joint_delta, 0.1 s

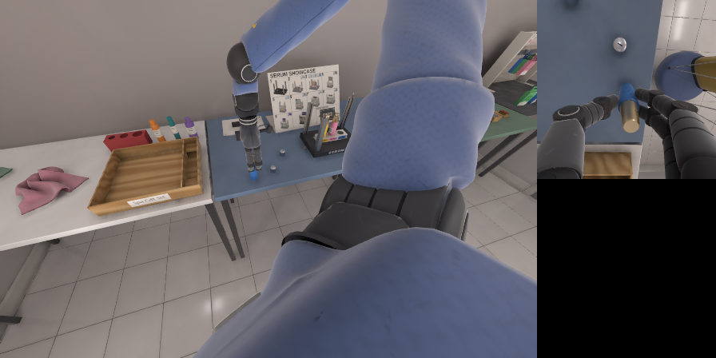R joints -28 131 15 134 -52 14 5, 519 -404 89, -3 2 -100, -86 52 4, 22, tips 0 -23 176, 15 22 178, -15 22 178. Torso joints 640. Base. Head -47 48. Camera 108 -64 593, 45 -48 -75, -73 -69 0

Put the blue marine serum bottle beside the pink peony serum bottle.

R501500500501500501500483t500518493i500486495m500486495 B500500500
